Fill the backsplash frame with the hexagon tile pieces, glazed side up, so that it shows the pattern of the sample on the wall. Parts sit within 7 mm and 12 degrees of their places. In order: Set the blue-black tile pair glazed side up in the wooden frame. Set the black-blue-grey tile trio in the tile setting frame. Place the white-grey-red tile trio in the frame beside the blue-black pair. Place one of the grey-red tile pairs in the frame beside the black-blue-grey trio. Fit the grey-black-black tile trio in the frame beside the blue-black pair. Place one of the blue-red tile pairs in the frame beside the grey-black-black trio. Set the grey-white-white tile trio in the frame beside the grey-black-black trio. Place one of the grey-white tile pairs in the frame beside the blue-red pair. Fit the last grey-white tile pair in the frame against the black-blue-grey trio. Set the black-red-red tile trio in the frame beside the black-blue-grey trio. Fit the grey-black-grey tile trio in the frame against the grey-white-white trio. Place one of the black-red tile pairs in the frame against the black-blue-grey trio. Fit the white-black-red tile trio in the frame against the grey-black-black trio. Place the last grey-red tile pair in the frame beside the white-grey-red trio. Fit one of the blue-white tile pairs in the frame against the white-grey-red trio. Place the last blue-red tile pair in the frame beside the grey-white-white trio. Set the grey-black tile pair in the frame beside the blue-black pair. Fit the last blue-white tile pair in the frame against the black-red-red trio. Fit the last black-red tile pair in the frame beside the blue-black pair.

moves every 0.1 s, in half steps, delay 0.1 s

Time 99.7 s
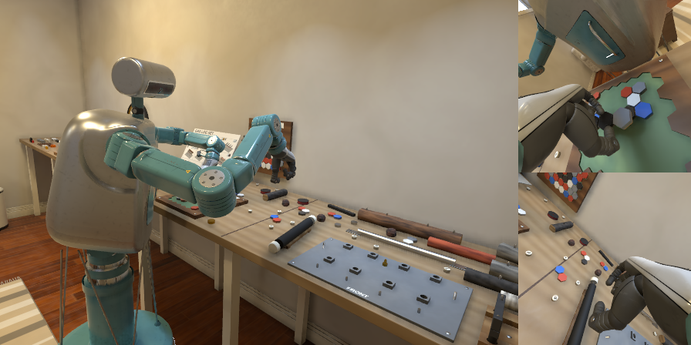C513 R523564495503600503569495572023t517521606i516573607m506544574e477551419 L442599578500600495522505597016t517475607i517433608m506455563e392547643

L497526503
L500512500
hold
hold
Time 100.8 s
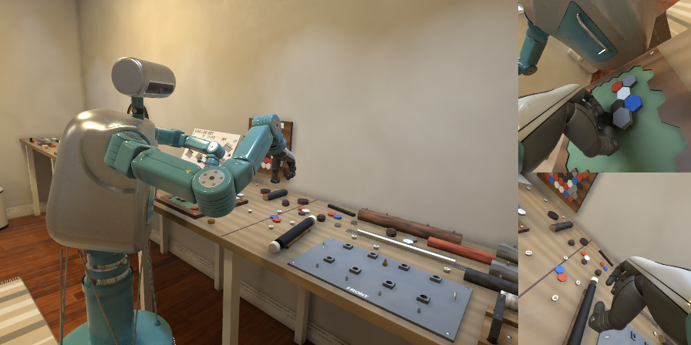C513 R523564495503600503569496572023t517521606i516573607m506544574e477551419 L441605579499600496524504597016t517475607i517433608m506455563e393549642

L501512498
L500510500
L500506500t501492497i502509497
L500504500t500497499i500503499
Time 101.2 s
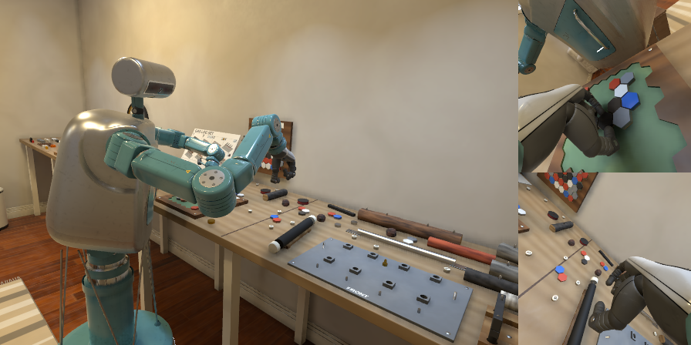C513 R523564495503600503569496572023t517521606i516573607m506544574e477551419 L441608579499600496524504597016t517475607i517433608m506455563e393550642

Lt500501500i500499500
L500502500t500502500
Lt500503500i500498500
Li500497500
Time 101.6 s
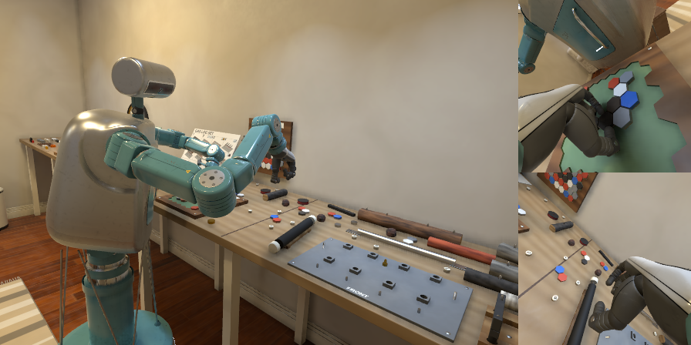C513 R523564495503600503569496572023t517521606i516573607m506544574e477551419 L441608579499600496524504597018t517476607i517432608m506455563e393551642

Lt499503500i499496500
L500498500m500501504
L500492500m500501506
L500480500m500500506
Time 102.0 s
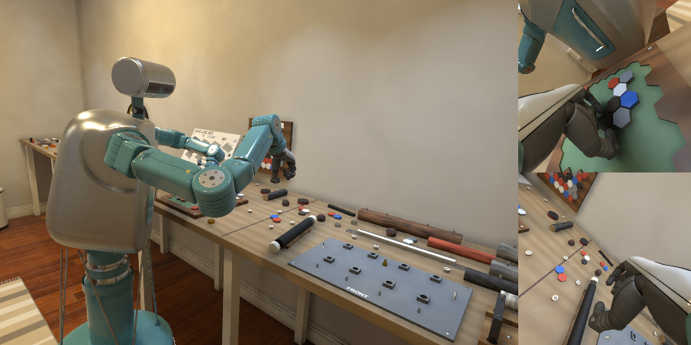C513 R523564495503600503569496572023t517521606i516573607m506544574e477551419 L441608579499600496524504597023t517479607i517428608m506456564e393551642

L506456496500496500500m500500506
L517434490500490500500t500499500m500500505
L543432474500480500500m500500504
L566446458500466500500e548480489
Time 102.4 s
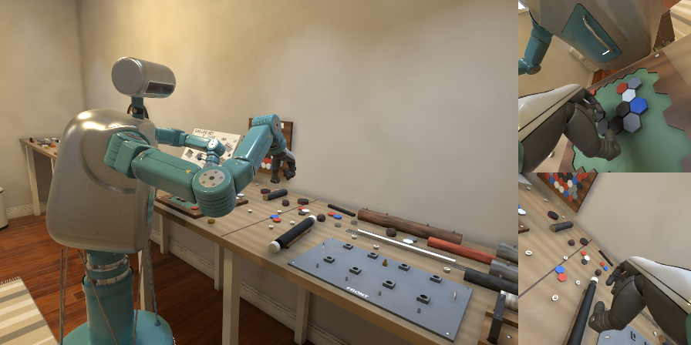C513 R523564495503600503569496572023t517521606i516573607m506544574e477551419 L443600578499600496521504598023t516480607i516427608m506456572e393548642

L590470443500454500500e561488481
L604488434500444500500e571494473
L611498428498440499500e579494463
L613500427498438499500
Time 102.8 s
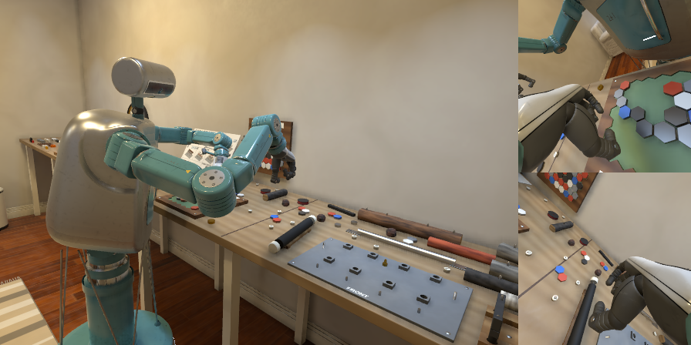C513 R523564495503600503569496572023t517521606i516573607m506544574e477551419 L460592567500600496489504599023t516479607i516427608m506456574e406545638

L615500428499438497500
L616500426501438498500
L616502426501438498500
L615502428499438497500
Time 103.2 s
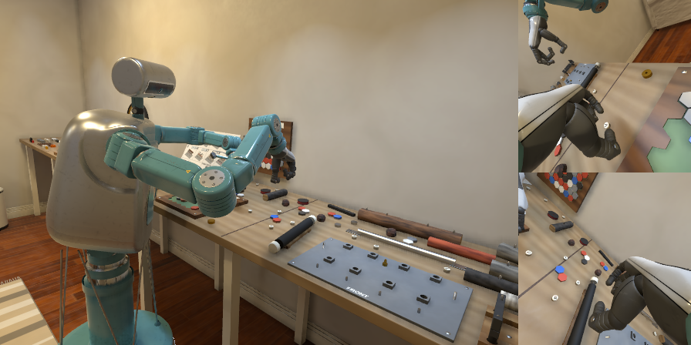C513 R523564495503600503569496572023t517521606i516573607m506544574e477551419 L484592552501600497447503585023t516479607i516427608m506456574e424543627

L615502428500440496500
L613502429501440496500e574490392
L601508435501446498500e561494391
L584518445501454498500
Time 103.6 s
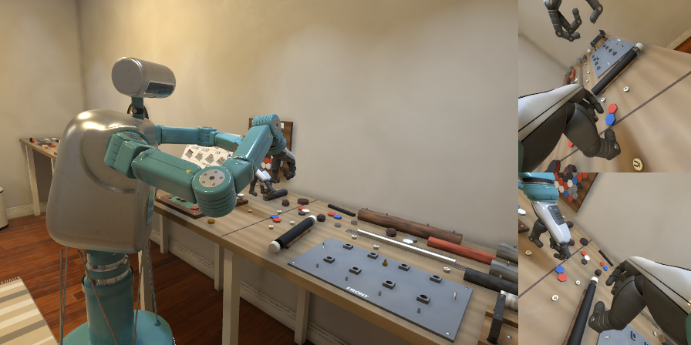C513 R523564495503600503569496572023t517521606i516573607m506544574e477551419 L509592536502600498416503554023t516479607i516427608m506456574e441541607

L558536463501466498500
L534550479501480496500
L516546491
L507530499501498498500
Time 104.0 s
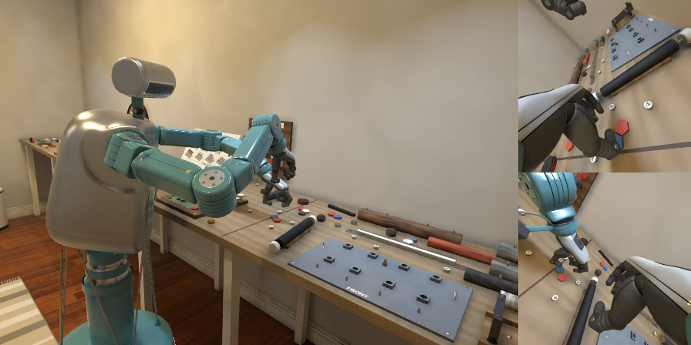C513 R523564495503600503569496572023t517521606i516573607m506544574e477551419 L522599527503600499405504531023t516479607i516427608m506456574e448544590

L501514503
hold
hold
hold
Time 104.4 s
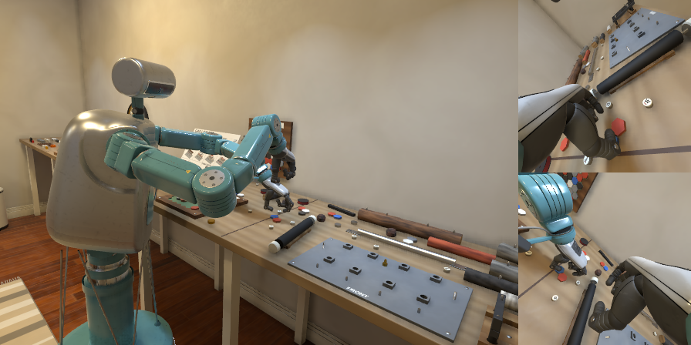C513 R523564495503600503569496572023t517521606i516573607m506544574e477551419 L523602527504600499405504530023t516479607i516427608m506456574e448547589

hold
L497512501
L497524501
L497534501500502500500
L497534501
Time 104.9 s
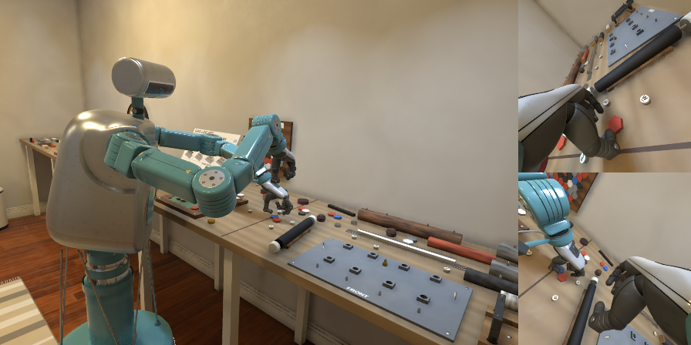C513 R523564495503600503569496572023t517521606i516573607m506544574e477551419 L522606527504600499405504531023t516479607i516427608m506456574e448548589

L499528502
L500522500t500497500i500503500
L500514500t501495500i501505500
Li501505500
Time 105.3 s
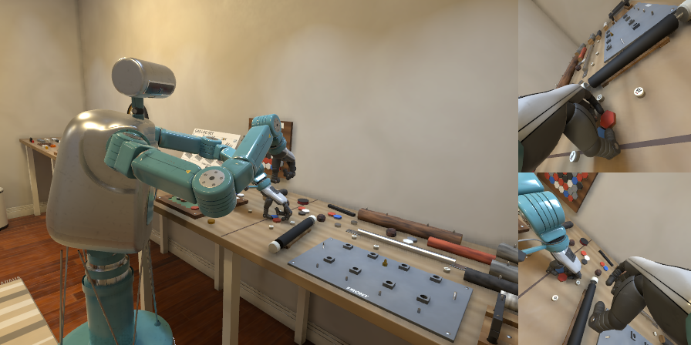C513 R523564495503600503569496572023t517521606i516573607m506544574e477551419 L522611528504600499405504531020t517478607i517429608m506456574e447552588

L500502500i501505500
Lt500501499i500502499
Lt500497498i501505497m500500498
Lt500492497i501509496m500500497
Lt500490497i501509496m500500497
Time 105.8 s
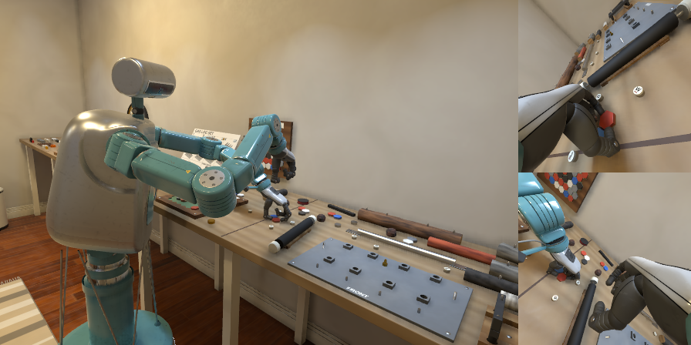C513 R523564495503600503569496572023t517521606i516573607m506544574e477551419 L522612528504600499405504531017t517476606i517433607m506456573e447552588

Lt501489496i502511496m500500497
Lm500500497
L500498500m500500497
L500496500m500500497
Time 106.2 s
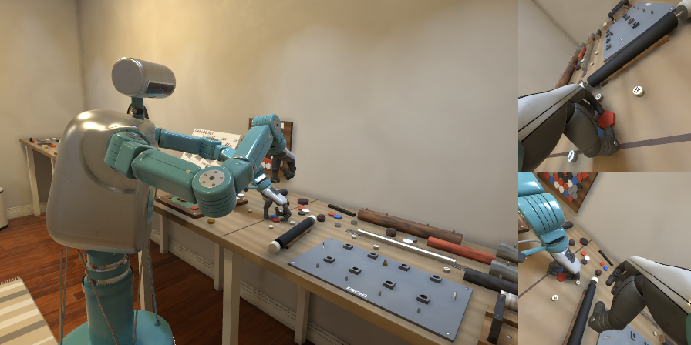C513 R523564495503600503569496572023t517521606i516573607m506544574e477551419 L522612528504600499405504531016t517475607i518433607m506456569e447552588

L500488500
L500476500m500500497e500480504
L499452504e502466512
L493430508500504500500m500500497e500458522
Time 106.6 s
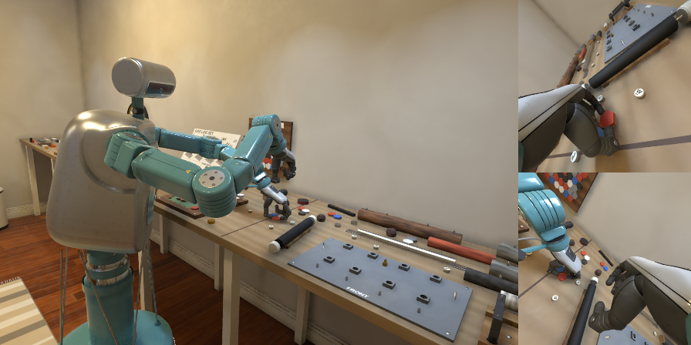C513 R523564495503600503569496572023t517521606i516573607m506544574e477551419 L522609527504600499405504531016t517475607i518433608m506456566e447550589

L475422520500512500500e490458546
L454426535500522500500e478460571
L427450559499536502500e458474600
L405478576499546502500e438490617
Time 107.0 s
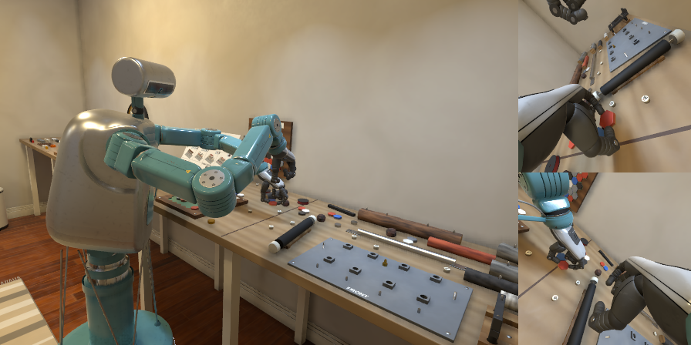C513 R523564495503600504569495572023t517521606i516573607m506544574e477551419 L517594532505600499408505539016t517475607i518433608m506456563e445542598

L392492586499552502500
L384498589499556502500
L384500591499556502500
L383502593499556502500
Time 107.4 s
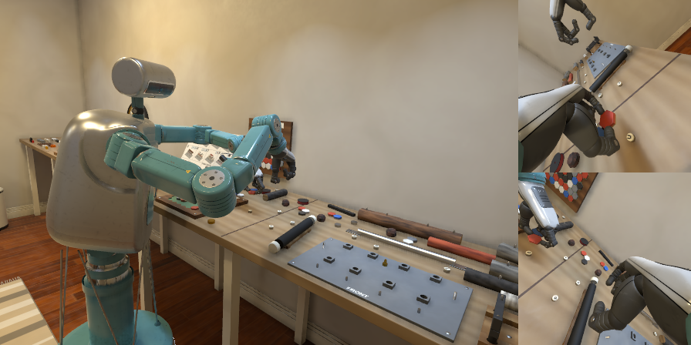C513 R523564495503600504569495572023t517521606i516573607m506544574e477551419 L495591549504600497428505569016t517475607i518433608m506456563e429541622

L381504592501558503500
L382502591501558503500e395504559
L384502591499556502500e398502545
L384502591499556502500e400502535
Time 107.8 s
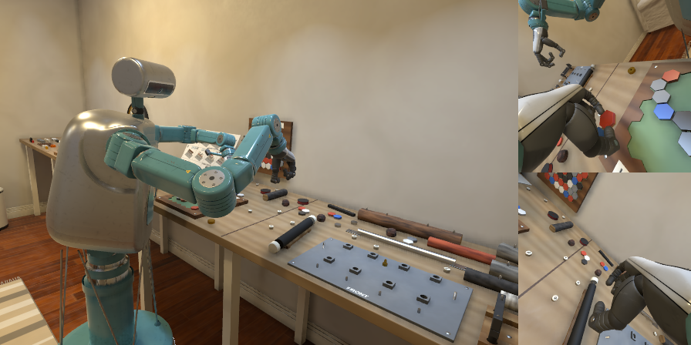C513 R523564495503600504569495572023t517521606i516573607m506544574e477551419 L470591568502600496462504592016t517475607i518433608m506456563e407543638

L382502591501558503500e403496528
L385504588501556503500
L397516579499550502500
L415532567499542502500
